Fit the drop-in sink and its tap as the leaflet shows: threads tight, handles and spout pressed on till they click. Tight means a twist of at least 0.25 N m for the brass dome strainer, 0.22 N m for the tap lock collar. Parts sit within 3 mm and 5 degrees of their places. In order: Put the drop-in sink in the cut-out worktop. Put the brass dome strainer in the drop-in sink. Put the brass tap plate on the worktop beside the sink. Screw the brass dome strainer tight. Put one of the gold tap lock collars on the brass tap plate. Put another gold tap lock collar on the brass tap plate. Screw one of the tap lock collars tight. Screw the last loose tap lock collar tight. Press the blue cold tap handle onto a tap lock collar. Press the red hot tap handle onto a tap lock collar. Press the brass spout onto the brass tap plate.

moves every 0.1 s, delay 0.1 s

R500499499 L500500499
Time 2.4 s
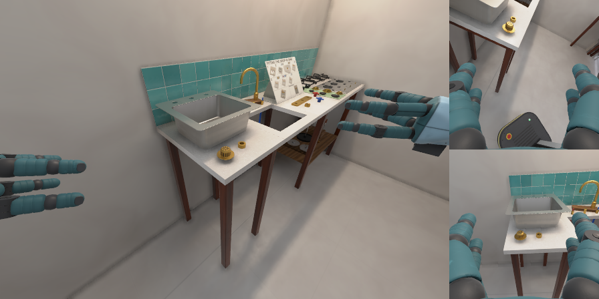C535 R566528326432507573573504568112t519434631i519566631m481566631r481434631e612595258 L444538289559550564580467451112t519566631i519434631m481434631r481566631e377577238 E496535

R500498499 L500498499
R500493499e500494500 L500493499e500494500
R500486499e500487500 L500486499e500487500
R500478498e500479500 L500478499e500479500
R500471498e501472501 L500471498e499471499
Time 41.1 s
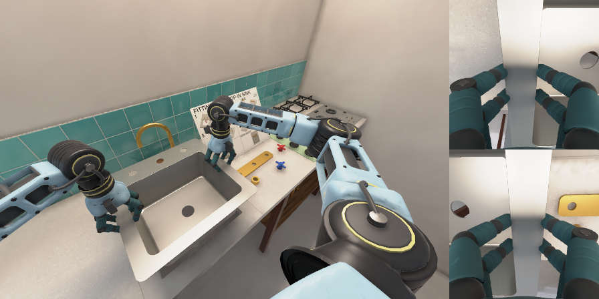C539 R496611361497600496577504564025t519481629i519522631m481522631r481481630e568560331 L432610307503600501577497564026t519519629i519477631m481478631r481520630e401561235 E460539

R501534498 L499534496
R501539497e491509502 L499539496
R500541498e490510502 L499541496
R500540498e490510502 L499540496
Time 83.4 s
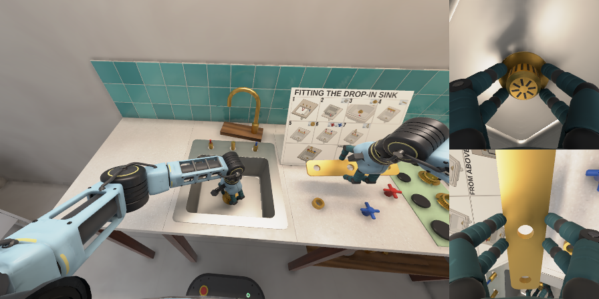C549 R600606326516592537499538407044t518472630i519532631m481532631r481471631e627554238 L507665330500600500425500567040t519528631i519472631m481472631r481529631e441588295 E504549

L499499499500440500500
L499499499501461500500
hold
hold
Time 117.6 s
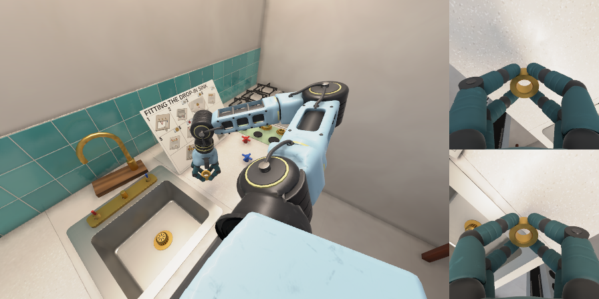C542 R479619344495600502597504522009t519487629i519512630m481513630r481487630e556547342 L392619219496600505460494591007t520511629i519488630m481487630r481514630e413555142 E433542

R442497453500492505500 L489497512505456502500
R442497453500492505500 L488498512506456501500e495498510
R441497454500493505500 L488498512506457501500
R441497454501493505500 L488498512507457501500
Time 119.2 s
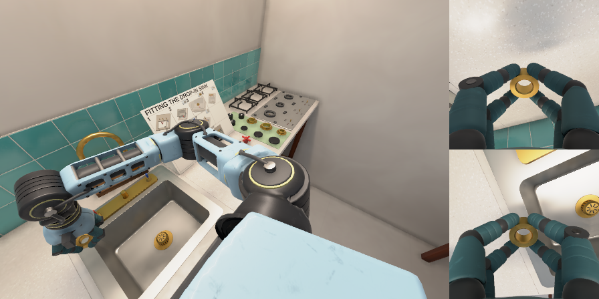C542 R404617287476597500582520553009t519487629i519512630m481513630r481487630e477569334 L377617234479597513421491440007t520511629i519488630m481487630r481514630e409558153 E433542

R477499482501497503500
R489499491
hold
hold
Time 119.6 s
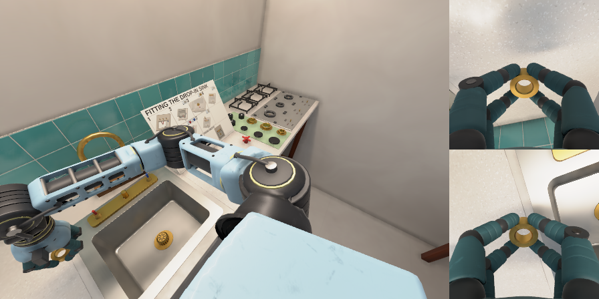C542 R398617282474597500580521555009t519487629i519512630m481513630r481487630e472569330 L377617234478597513423491437007t520511629i519488630m481487630r481514630e409557154 E433542

hold
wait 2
L501499500
R502500501
hold
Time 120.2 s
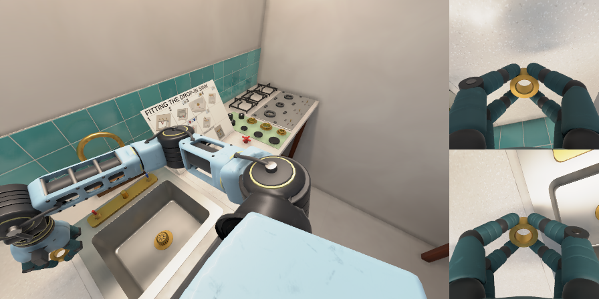C542 R398617282474597500580522555009t519487629i519512630m481513630r481487630e472569330 L376617234478597513423491437007t520511629i519488630m481487630r481514630e409557154 E433542

hold
hold
hold
B499496496
B494485486
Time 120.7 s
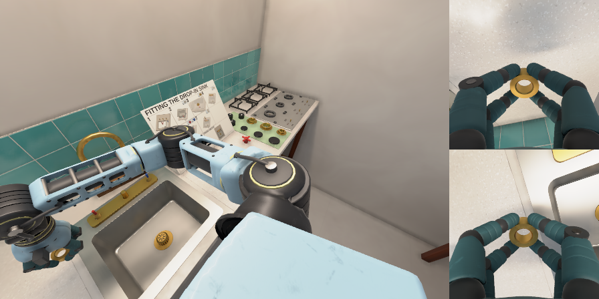C542 R398617283474597500580522555009t519487629i519512630m481513630r481487630e472569331 L377617235479597513423491437007t520511629i519488630m481487630r481514630e409557154 E433542

R502499502 B488470473
B483458461
B480451455
B480452455
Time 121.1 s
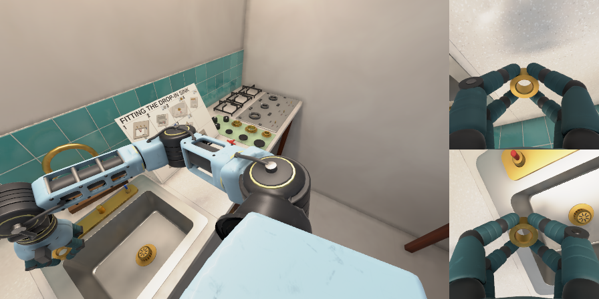C542 R398617283474597500580522555009t519487629i519512630m481513630r481487630e473569331 L377617235478597513423491437007t520511629i519488630m481487630r481514630e409557154 E433542

B483459462
B489472474
B496488487
B506499489
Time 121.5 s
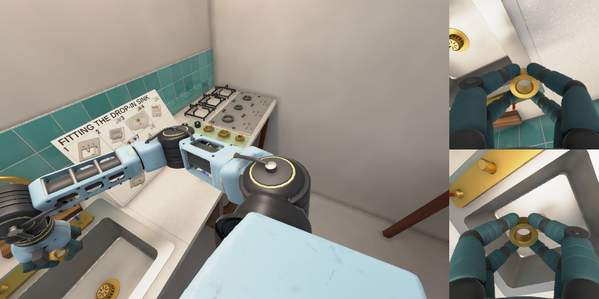C542 R397617281473596499580522555009t519487629i519512630m481513630r481487630e470569328 L375616233478597512423490437007t520511629i519488630m481487630r481514630e407557151 E433542

B519502477
B531500462
B539499453
R501501507 B539498452
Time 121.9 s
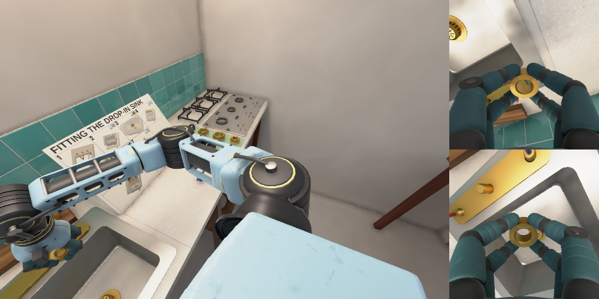C542 R397617283474597500580522555009t519487629i519512630m481513630r481487630e472569331 L376617235478597513423491437007t520511629i519488630m481487630r481514630e409558155 E433542

B533499458
B522499471
B510500488
hold
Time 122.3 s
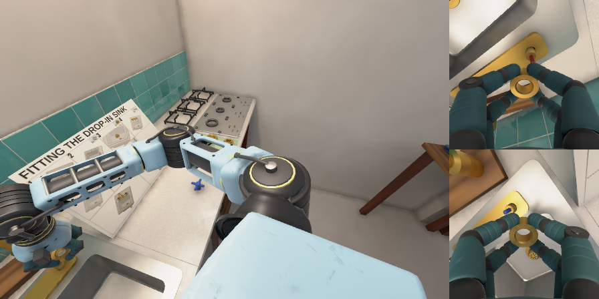C542 R399618282474597499580522555009t519487629i519512630m481513630r481487630e474569328 L378617234479597512423491437007t520511629i519488630m481487630r481514630e412557151 E433542

hold
hold
hold
hold
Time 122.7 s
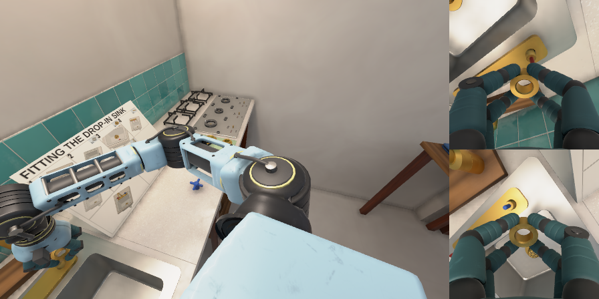C542 R397617283474597500580522555009t519487629i519512630m481513630r481487630e472569330 L376617235478597513423491437007t520511629i519488630m481487630r481514630e409557154 E433542

hold
hold
hold
E508501
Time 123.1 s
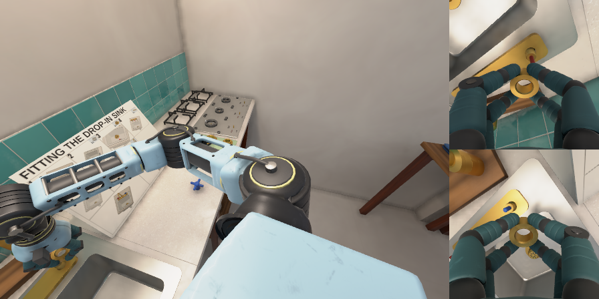C542 R398617283474597500580522555009t519487629i519512630m481513630r481487630e472569330 L377617234478597513423491437007t520511629i519488630m481487630r481514630e409557154 E433542

E531503
E563506
E597510
E625513
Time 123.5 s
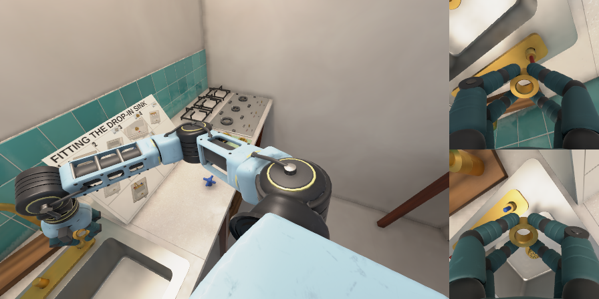C543 R407617298474597504588522543009t519487629i519512630m481513630r481487630e488569333 L379617253481597516414491450007t520511629i519488630m481487630r481514630e399557168 E442543

E641515
E645515
E635514
E612511
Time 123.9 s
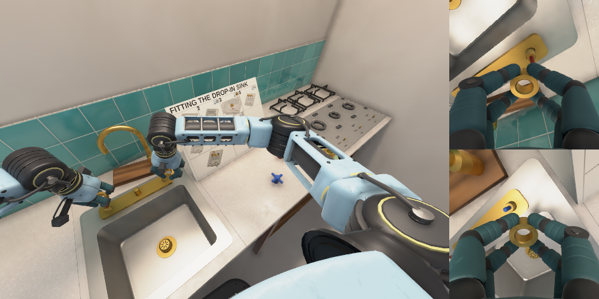C546 R460615338481597517597522488009t519487629i519512630m481513630r481487630e547567324 L412615317492597524401491505007t520511629i519488630m481487630r481514630e383556235 E475546

E578508
hold
hold
hold
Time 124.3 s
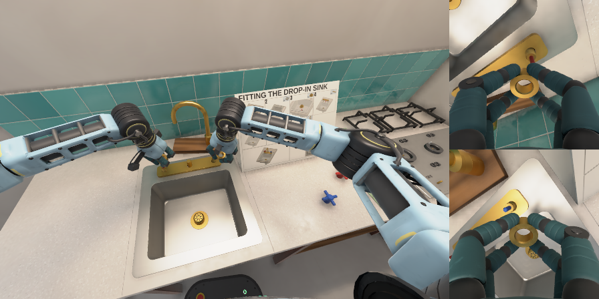C548 R498615346487597523588522457009t519487629i519512630m481513630r481487630e576567304 L446615341501597525408491537007t520511629i519488630m481487630r481514630e391555273 E494548

hold
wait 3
R496500504497500498500 L499500501496500500500
R492502510493500496500 L496502503492500500500
R486504518487500493500 L493505506486500501500
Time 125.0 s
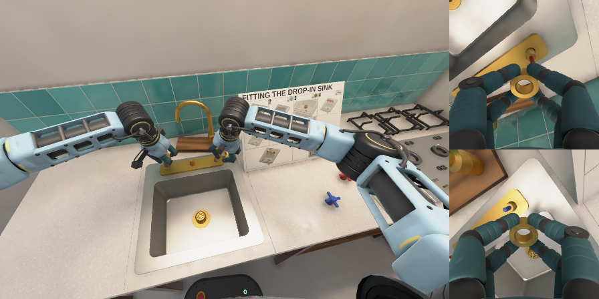C548 R499615346488597522587521456009t519487629i519512630m481513630r481487630e576567303 L447615342501597524408491538007t520511629i519488630m481487630r481514630e392555275 E495548

R482507523484500492500 L491509507483500501500
R482512521485500492500 L491513507483500501500
R485516517488500493500 L493518505486500501500
R491519509493500496500 L496520502
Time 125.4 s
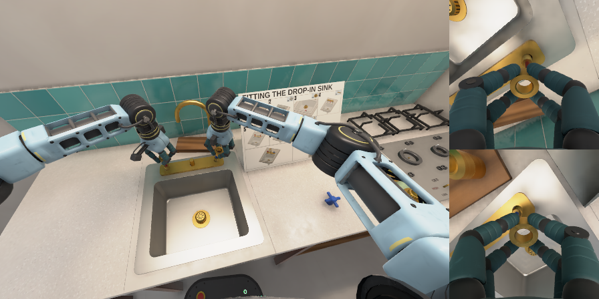C548 R494618353497600505588505453009t519487629i519512630m481513630r481487630e556564306 L444618344500600506408498539007t520511629i519488630m481487630r481514630e398556280 E495548

R496521504496500498500 L499521500496500500500
R499523500 L500521499
R501523499 L501522498
R501523499 L501522499
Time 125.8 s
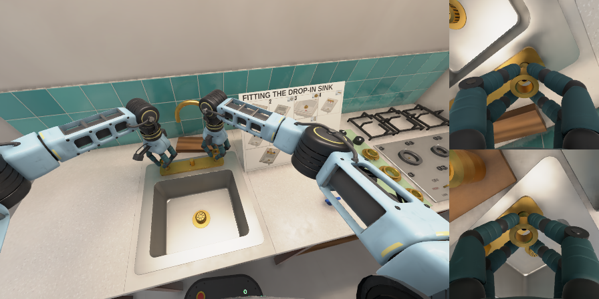C548 R492625355500600499588500453009t519487629i519512630m481513630r481487630e550566305 L443625344500600500408500539007t520511629i519488630m481487630r481514630e400559282 E495548

R501521499 L501521499
R501515499 L501515499
hold
hold
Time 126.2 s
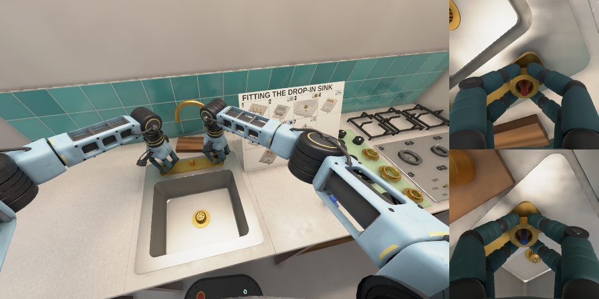C548 R492631355500600500588500453009t519487629i519512630m481513630r481487630e549568304 L443631344500600500408500539006t520510629i519488630m481487630r481514630e401561282 E495548

hold
R500501499500520500500 L501501500500522501500
R500501499500540500500 L501501500500543501500
R500501499500557500500 L501501500500561501500
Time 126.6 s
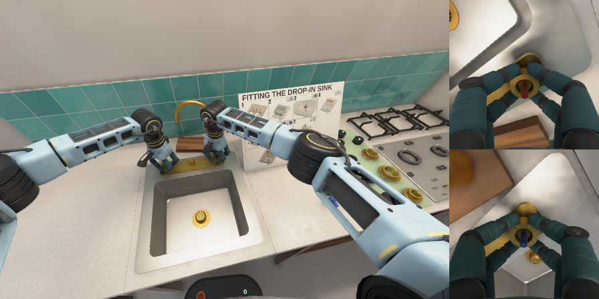C548 R492632356500600500587500450009t519487629i519512630m481513630r481487630e549569305 L443632345500600501410500543006t520510629i519488630m481487630r481514630e401562282 E495548

R500501499500564500500 L501501500499568500500
R500501499500567500500 L501501500499570500500
R500501499500567500500 L501501500500571501500
R501501499500567500500 L501501500500571501500
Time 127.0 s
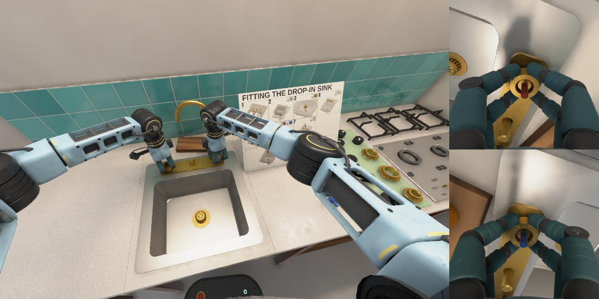C548 R492632356500600500531500405009t519487629i519512630m481513630r481488630e549570305 L443632345500600500466500594006t520510629i519488630m481487630r481514630e401561283 E495548

R501501499500567500500 L501501499500571501500
R501501499500568500500 L501501499500571500500e502495503
R501501499499568500500 L501501499500572500500
R501501499500568501500 L501501499500572500500
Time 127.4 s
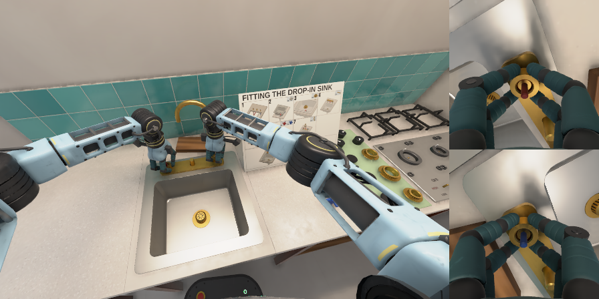C548 R492632356500600500459501409009t519487629i519512630m481513630r481487630e549571304 L443632345500600500541500591006t520510629i519488630m481487630r481514630e401560283 E495548

R501501499500568501500 L502501499500572501500
R501501499500567500500 L502501499500571501500
R501501499499567500500 L502501499501571501500
R501501499499567500500 L502501499500571500500
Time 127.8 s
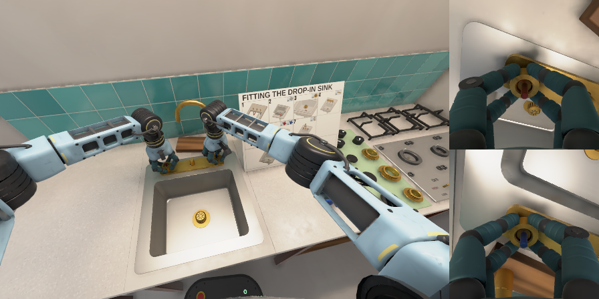C548 R492632356500600501413500451009t519487629i519512630m481513630r481487630e549571304 L443632345500600500589500545006t520510629i519488630m481487630r481513630e401559283 E495548

R501501499500564501500e496508497 L502501499500568500500
R501501499500547500500 L501501499500550500500
R501501499500528500500 L501501499500529500500
hold
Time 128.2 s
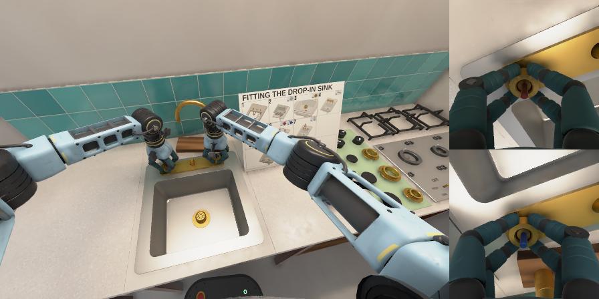C548 R492632356500600500402500521009t519487629i519512630m481512630r481487630e548573303 L443632345500600500596500471006t520510629i519488630m481487630r481513630e401559283 E495548

hold
hold
hold
R501498498t499510496i500483491m500482491r500518491 L501498499t499491496i500518492m500519491r500481491
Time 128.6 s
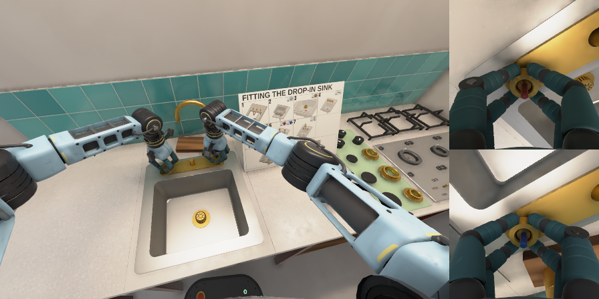C548 R492632356500600500404500527008t519487629i519512630m481512630r481487630e547574303 L443632345500600500594500465006t520510629i519488630m481487630r481514630e401559283 E495548

R501495498t499502499i500494497m500493497r500507496 L501495498t499499499i500507497m500508496r500492496
Rt499493501i500506500m500506500r500494500 Lt499509501i500494500m500495500r500505500
R501495498500497501500t499490502i500511501m500510501r500490501 L502495498501499500500t499512502i500489501m500490501r500509501
R502495498500479501500t499490501i500512501m500511501r500490501 L502495498501491500500t499512502i500488501m500490501r500509501
R502497498500458500500t500493501i500510501r500491501 L501497498500481500500t499508501m500492501r500508501
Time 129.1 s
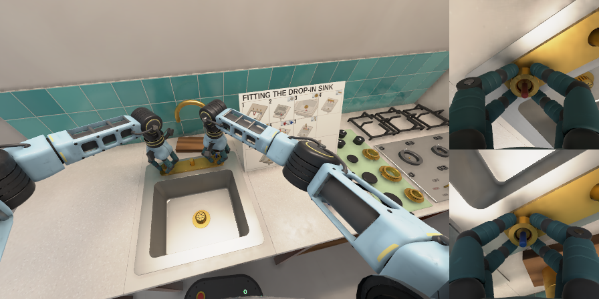C548 R492631355500600500403500525022t519480631i519518630m481518630r481481630e549573302 L444631344500600500594500465021t519519630i519482630m481481631r481519631e401559282 E495548

R501500499500441500500t500498501i500504501m500504501r500496501 L501499499500473500500t499503500i500496500m500497500r500503500
R501500500500433500500t500501500m500501500r500499500 L500500500500470500500t499500500i500500501
R500500499500431500500i500499500r500501500 L500500500500469500500t500499500i500501500
R501499498501430500500m500499500 L501499499500468500500
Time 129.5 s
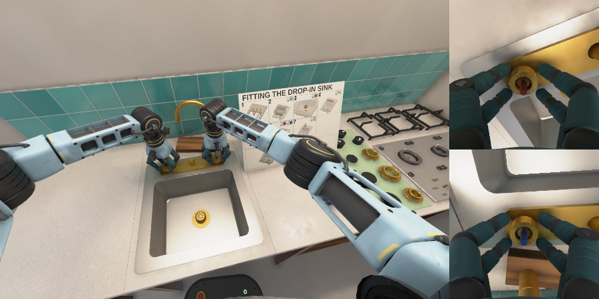C548 R492631355500600500403500474032t519476631i519524631m481524631r481475631e548572303 L443631344500600500599500488032t518524631i519476631m481476631r481524631e401559282 E495548

R501499498501430500500 L501499498500468500500
R502499499500430500500 L501499499500468500500
R501499499500430500500 L501499499500468500500
R501500499500430500500 L501500499500468500500
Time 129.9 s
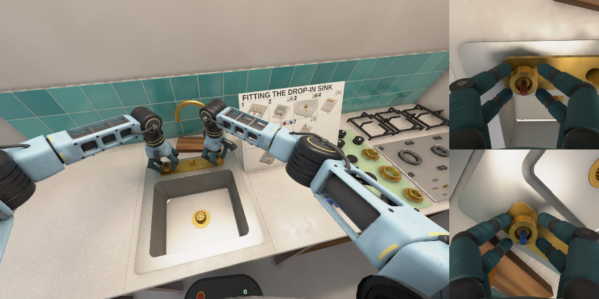C548 R492630355500600500457500410031t518477631i519524631m481523631r481476631e549570304 L443630345500600500596500527030t519523631i519477631m481477631r481523631e401559282 E495548

R501500498500430500500 L501500499500468500500
R502499499500430500500 L501499498500468500500
R501499499500429500500 L501499499500468500500
R501499499501429500500 L501499499500468500500
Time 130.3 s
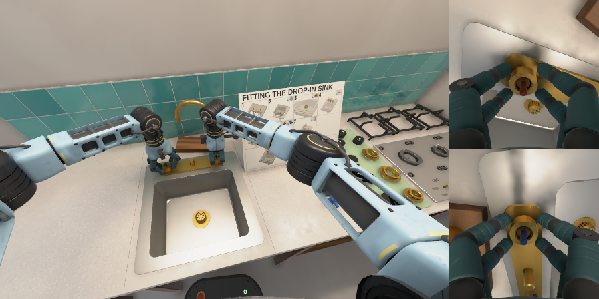C548 R492630355500600500532500405030t518477631i519524631m481523631r481476631e549568304 L443631344500600500581500559030t519523631i519477631m481477631r481523631e401560282 E495548

R501499498500430501500 L500500499500469500500e502498502
R502499498500434500500 L500499499500470500500
R502499499500451500500 L501499499500478501500
R501499499
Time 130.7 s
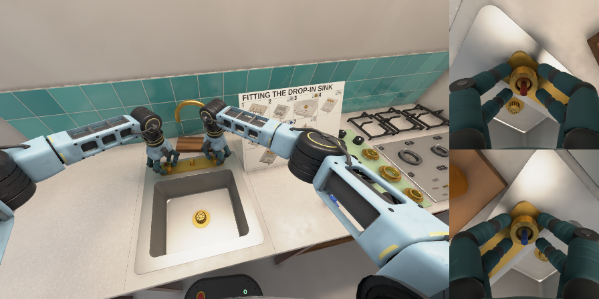C548 R492630355500600500588500453030t518477631i519524631m481523631r481476631e549567305 L443630344501600500556500583030t519523631i519477631m481477631r481523631e401559282 E495548

hold
hold
hold
hold
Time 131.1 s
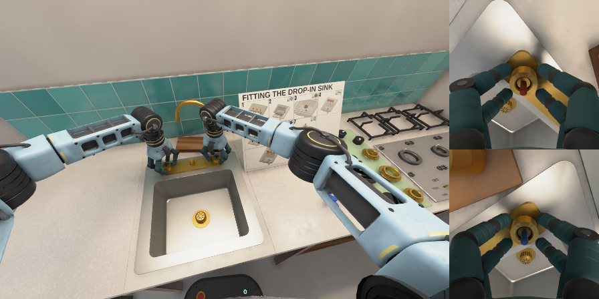C548 R492630355500600500595500468030t518477631i519524631m481523631r481476631e549567305 L443630345500600500550500587030t519523631i519477631m481477631r481523631e401559282 E495548

hold
hold
R502499498
L502499498
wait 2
L501499499
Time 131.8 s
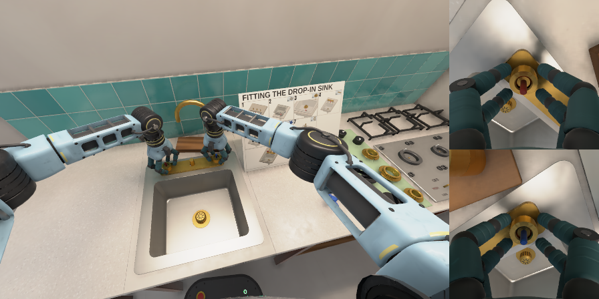C548 R492630355500600500595500468030t518477631i519524631m481523631r481476631e550567305 L444630344500600500550500587030t519523631i519477631m481477631r481523631e401559282 E495548

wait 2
R500500498500499500500t500504500i500495500m500495500r500505500 L500499499t500495500i500504500m500505500r500495500
L499499499
R500500499t500504500m500495500r500505500 Lt500495500i500504500
Rt500504500i500495500m500495500r500505500 Lt500495500i500504500m500505500r500495500
Rt500504500i500495500m500495500r500505500 Lt500495500i500504500m500504500r500495500
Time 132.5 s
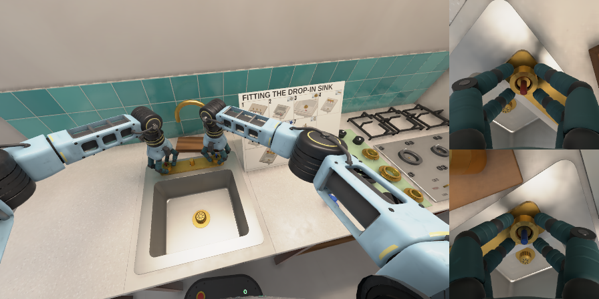C548 R492630355500600500595500468022t518481631i519519631m481518631r481481631e549567305 L443630344500600500550500587022t519518631i519481631m481481631r481519631e401559282 E495548

R501499499500504501500t500504500m500495500r500505500 L500499499500503500500t500495500i500504500m500504500
R501499498500522501500t500502500i500501500m500501500r500505500 L501500499500521500500t500495500i500504500m500505500r500495500
R501499498500542500500t500501500i500499500m500499500r500501500 L501500499500542500500t500497499i500503499m500504499r500496499
R501500498500559500500t500506498i500490497m500490496r500509497 L501500499500559500500t500492497i500513495m500512495r500487495
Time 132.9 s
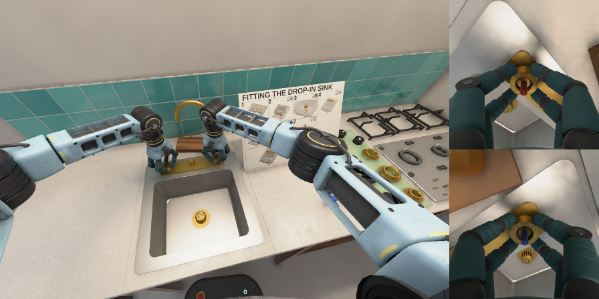C548 R492630355500600500591500458018t518483631i519518631m481517632r481485631e549567305 L443630345500600500559500581014t519514631i519483631m481484631r481516631e401559282 E495548

R501500499500566500500t500512495i500480492m500480492r500516492 L500500499500567500500t500488494i500521490m500521490r500479490
R501500499500569500500t500516493i500475488m500476488r500523488 L500499499500570500500t499486493i500523489m500523489r500476488
R501499499500570500500e496506497 L500499499500571500500t499485493i500522489m500523489
R501499499500570500500m500480490 L500498500500571500500t499486494i500521490
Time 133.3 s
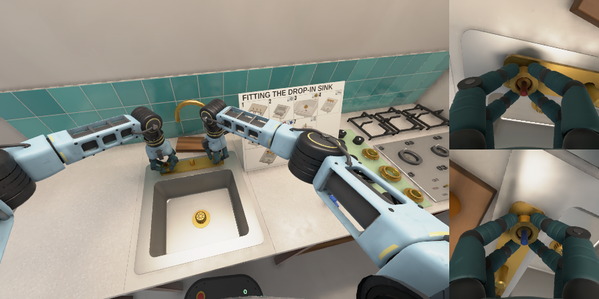C548 R492631355500600500550500413013t519486630i519515631m481513630r481488630e549568304 L443631344500600500595500532009t520511630i519487630m481487630r481513630e401559282 E495548

R501499499500570500500i500478489r500520490 L501498500500570500500
R501499498500570500500 L501498499500570500500
R502499498500570500500 L501498499500570500500
R501498498500570500500 L501499499500571499500
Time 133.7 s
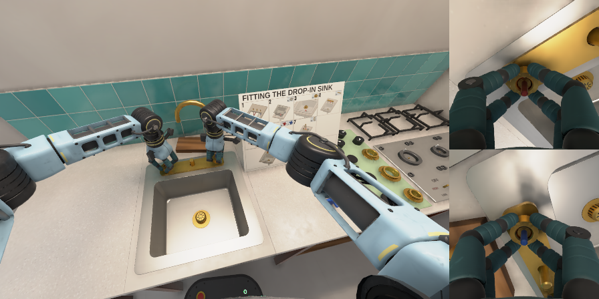C548 R492631355500600500467500406012t519486630i519514630m481512630r481488630e549571304 L443631344500600500585500448008t520511630i519487630m481488630r481513630e401559282 E495548

R501498498500570500500 L501498499500571499500
R501498498500570500500 L501498499500571500500
R501499498500570501500 L501498499501571500500
R501499497500570501500 L501499499501571500500
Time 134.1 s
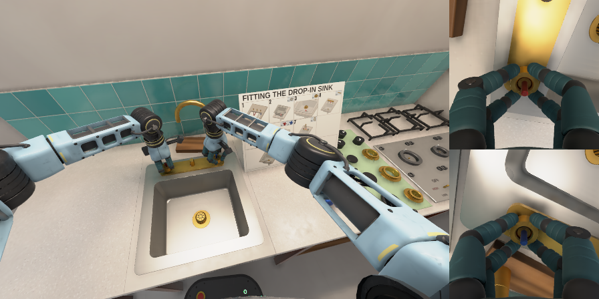C548 R492631355500600500410500456012t519486630i519514630m481512630r481488630e549572303 L443631344500600500524500403008t520511630i519487630m481488630r481513630e401559282 E495548

R501498497500566500500 L501499499500567500500
R501498497500548500500 L501498499500549500500
R500498497500528500500
hold
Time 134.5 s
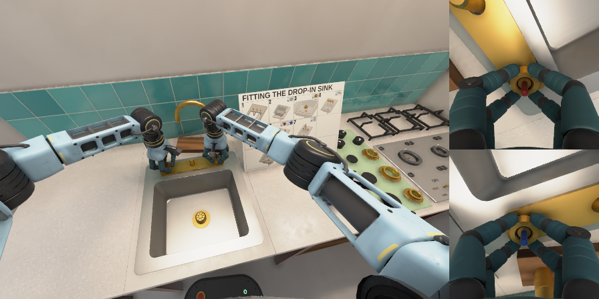C548 R492631355500600500402500520012t519486630i519514630m481512630r481488630e548573302 L443631344500600500459500409008t520511630i519487630m481489630r481513630e401559282 E495548

L501498499500504500500
hold
hold
hold
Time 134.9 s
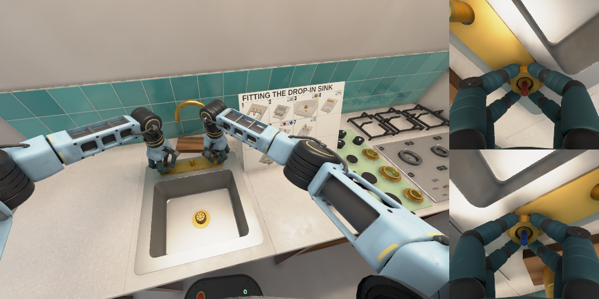C548 R492631355500600500403500526012t519486630i519514630m481512630r481488630e548573302 L443631344500600500453500412008t520511630i519487630m481489630r481513630e401559282 E495548

Rt500507497i500488495m500490496r500511495 L501498499500499500500t499488495i500518492m500517492r500481491
R500498497500498500500t500501500i500501500m500501500r500501500 L501498499500498500500t499498498i500507497m500506497r500492496
Rt500498500i500502500m500502500r500498500 Lt499508500i500494500m500493500r500505500
R500499497500496500500t500496500i500504500m500504500r500496500 L501499499501496500500t499511501i500490501m500489501r500510501
R500499498500478501500t500493500i500506500m500508500r500492500 L500499498501479500500t499511501i500489501m500488501r500510501e502496503
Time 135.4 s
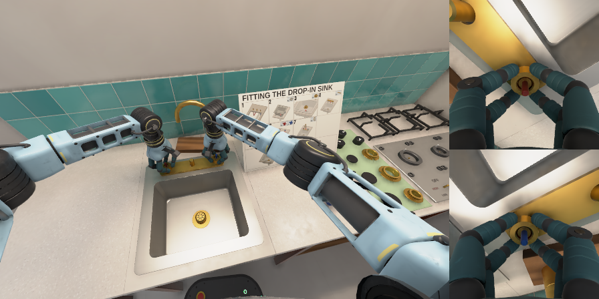C548 R492631355500600500403500525016t519484630i519517631m481514630r481486631e548573302 L443631344500600500454500411014t520515630i519485630m481486630r481515630e401559282 E495548

R500499498500458501500t499491500i500507500m500509500r500491500 L500499498500458500500t499509501i500490501m500490501r500509501
R501499498500441500500t499495501r500491500 L500499498500441500500t499503501i500496501m500496501r500504501
R501499499500433500500i500502500r500495500 L501499499500433500500t499500500i500499500r500501500
R502499499500430500500m500501500r500499500 L501499499500431500500t500498500i500501500m500501500r500499500
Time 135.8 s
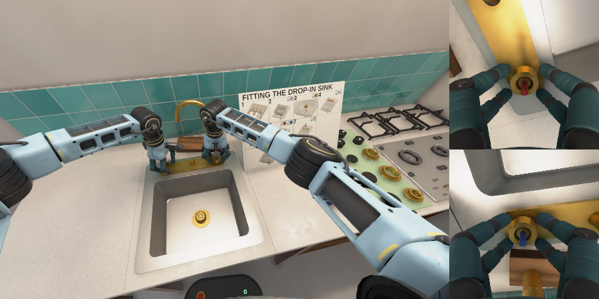C548 R492631355500600500402500481030t519476631i519523631m481523630r481476631e549572303 L443630345500600500496500400033t519525631i519475631m481476631r481524631e401557283 E495548

R501499499500429500500 L501500499500430500500
R501499499500429500500 L501499499500429500500i500501500
R501499499501430500500m500500501 L501499499500429500500
R501500498500430500500 L501499499500429500500
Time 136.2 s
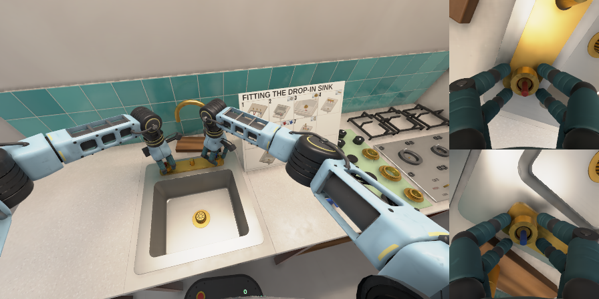C548 R492630355500600500451500413030t518477631i519523631m481523631r481476631e549570304 L443630345500600500574500433031t519523631i519476631m481477631r481524631e401558282 E495548

R502500498500430500500 L501499498500430500500
R502499499500429500500 L501499498500430500500
R501499499500429500500 L500499498500429500500
R501499499501429500500 L500499499500429500500
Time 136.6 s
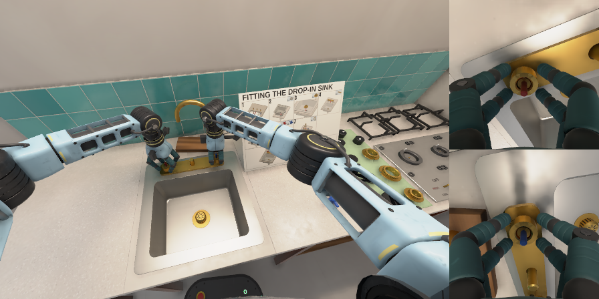C548 R492631355500600500516500401030t518477631i519523631m481524631r481476631e549569304 L443630344500600500600500494030t519523631i519477631m481477631r481523631e401559282 E495548

R501499498500429500500 L501499499500429500500
R501499499500429500500 L501499499500429500500
R501499499500433500500 L501500499500433500500
R501499499500451501500 L501500499500451500500e502500501
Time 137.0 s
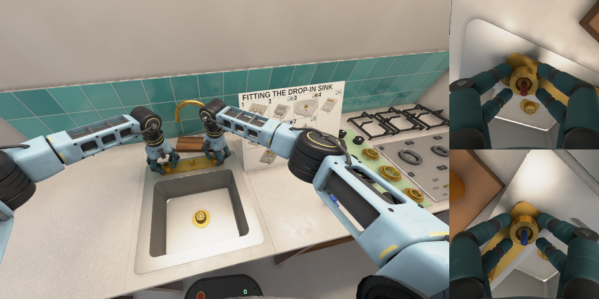C548 R492631355500600500581499441030t518477631i519523631m481524631r481476631e549567305 L443630345500600500575500566030t519523631i519477631m481477631r481523631e401560282 E495548

Re499502499 L501499499500472501500
L501499499
hold
hold
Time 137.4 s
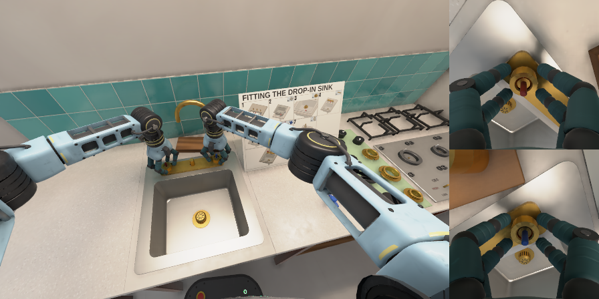C548 R492631355500600500596500471030t518477631i519523631m481524631r481476631e549568304 L443631345500600500549500587030t519523631i519477631m481477631r481523631e401560282 E495548

hold
R501499498500499500500t500505500i500496500m500494500r500504500 Lt500495500i500505500m500505500r500494500
L501499498500499500500
Rt500505500m500494500r500504501 Lt500495500r500494500
R502499499t500505500i500496501m500494500r500504501 L501499498500500500500t500495500i500505500m500505500r500494500
